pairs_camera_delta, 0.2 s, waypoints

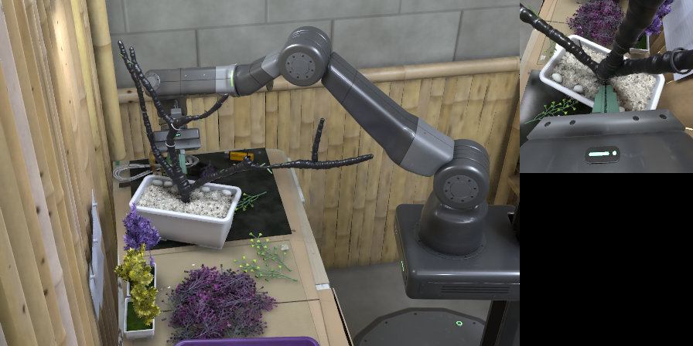R -188 19 1729, 12 99 -8, -95 10 -29, 2. Base. Camera 1906, 0 -81 -59

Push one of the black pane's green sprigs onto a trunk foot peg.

position x=+0 y=+0 z=+0 grip=-2 | base forward=+0 left=+0 turn_left=+0.0
